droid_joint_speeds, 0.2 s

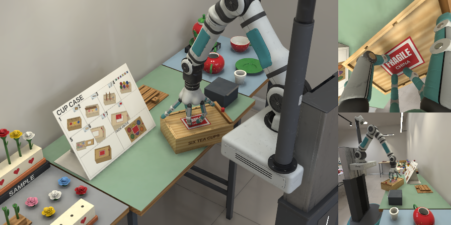R joints 2 34 119 2 28 -161, 504 -10 94, -2 2 -100, -92 39 2, 45, tips 0 -31 147, 112 -37 129, 18 24 147, -18 25 147, -111 -36 131. Torso joints 753. Base. Camera -714 1315 1435, 58 -57 -59, -70 -71 -1

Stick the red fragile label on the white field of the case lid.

[-0.02, 0.07, 0.02, -0.05, -0.14, 0.06, 0.72, 0.000, 0.000, 0.000, 0.000, 0.000, 0.000, 0.000, 0.000, 0.000, 0.000, 0.000, 0.000, 0.000, 0.000, 0.000, 0.000, 0.000, 0.000, 0.00]
